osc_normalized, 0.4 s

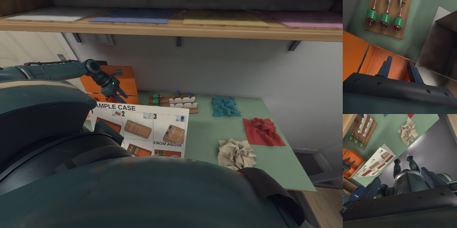R 287 24 620, 0 0 -100, 0 -100 0, 110. L 330 533 152, 27 -32 -91, -77 -63 0, 42. Base. Head 35 50. Camera 92 44 591, 53 37 -77, 58 -82 0

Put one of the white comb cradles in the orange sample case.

[0.000, 0.000, 0.000, 0.000, 0.000, 0.000, -1.00, 0.229, -0.285, -0.013, 0.025, 0.020, 0.002, 0.24, 0.000, 0.000, 0.000, 0.000, 0.000]
